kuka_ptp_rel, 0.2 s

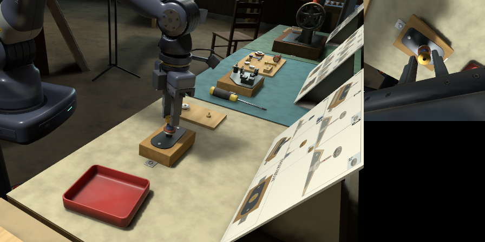R joints 11 39 71 0 70 128, 564 -100 90, 0 0 -100, 66 -75 0, 32. Torso joints 437. Camera 702 -700 424, -16 86 -49, 97 23 9

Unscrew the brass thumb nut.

PTP_REL {A1 0.05, A2 -0.26, A3 0.34, A4 0.08, A5 -0.45, A6 13.15}
GRIP(0.0)
